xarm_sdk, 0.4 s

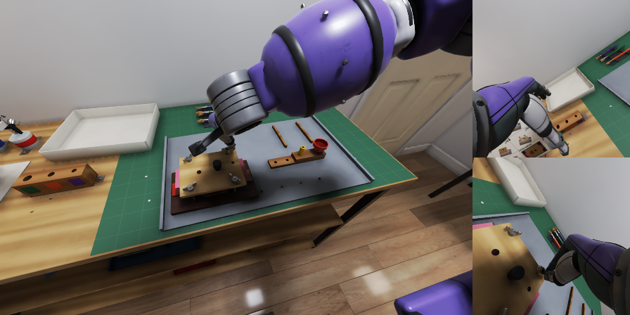R 501 -82 115, 12 -26 -96, 96 26 5, 0, tips 15 37 125, 17 50 125, 7 45 63, -10 43 56. L 477 353 328, 0 0 -100, -100 0 0, 96, tips 15 12 123, 21 -106 124, 4 -106 125, -13 -107 122. Base. Head -14 48. Camera 177 -19 424, 65 -16 -74, -24 -97 0
right.set_servo_cartesian([500.8, -81.8, 114.5, 177.0, 16.6, 104.3])
right.set_gripper_position(0)
right.move_thumb(15.1, 37.1, 124.5)
right.move_index(16.9, 49.8, 125.0)
right.move_middle(6.6, 44.9, 62.9)
right.move_ring(-10.0, 43.4, 56.0)
left.set_servo_cartesian([477.1, 352.8, 327.7, 180.0, 0.0, -90.0])
left.set_gripper_position(850)
left.move_thumb(15.1, 12.0, 123.1)
left.move_index(21.1, -105.7, 124.2)
left.move_middle(4.0, -106.2, 125.3)
left.move_ring(-12.5, -106.9, 121.5)
base.move(0.0, 0.0, 0.0)
head.move(-14.0, 48.0)

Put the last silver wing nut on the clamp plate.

right.set_servo_cartesian([500.8, -81.8, 109.5, 177.0, 16.6, 104.3])
right.set_gripper_position(5)
right.move_thumb(18.0, 52.0, 119.5)
right.move_index(17.9, 44.2, 122.0)
right.move_middle(6.6, 45.0, 62.9)
right.move_ring(-10.0, 43.5, 56.0)
